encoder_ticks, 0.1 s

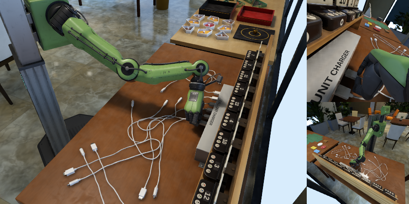R joints 36 54 49 -105 115, 371 -717 824, 8 -22 -97, -88 -47 4, 1, tips 16 35 106, 18 58 108, 7 43 74, -10 40 65. Torso joints 588. Base. Camera -169 -1194 1536, 42 63 -65, 84 -55 1
2460,2664,2608,858,3359,1,16,35,106,18,58,108,7,43,74,-10,40,65,588,0,0,2048

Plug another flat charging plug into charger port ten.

2472,2665,2597,877,3357,0,18,42,103,20,50,104,7,43,71,-10,40,63,588,0,0,2048
